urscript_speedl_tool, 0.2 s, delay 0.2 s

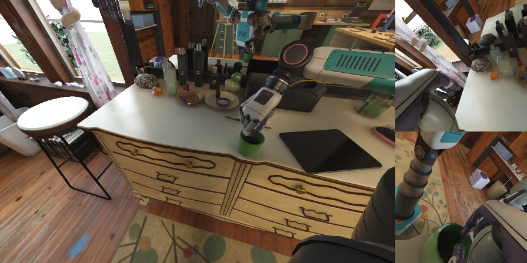R 171 305 317, 0 100 0, -82 0 -58, 0, tips 18 33 104, 19 62 105, 7 33 74, -8 29 67, -17 31 59. L -172 23 417, 0 100 0, 50 0 -86, 93, tips 15 10 122, 21 -103 119, 4 -105 123, -13 -106 119, -28 -102 98. Camera 1262, 0 68 73, 100 0 0

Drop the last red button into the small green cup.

speedl(in_tool([0.002, 0.001, 0.000, 0.00, 0.00, 0.00]), a=5) # right
rq_move(228) # right
set_thumb([-0.005, 0.004, -0.005]) # right
set_index([0.000, 0.000, 0.000]) # right
set_middle([0.000, 0.015, 0.027]) # right
set_ring([-0.001, 0.005, 0.010]) # right
set_little([-0.005, 0.010, 0.012]) # right
speedl(in_tool([-0.002, 0.004, 0.000, 0.00, 0.00, 0.00]), a=5) # left
rq_move(0) # left
set_thumb([0.000, 0.000, 0.000]) # left
set_index([0.000, 0.000, 0.000]) # left
set_middle([0.000, 0.000, 0.000]) # left
set_ring([0.000, 0.000, 0.000]) # left
set_little([0.000, 0.000, 0.000]) # left
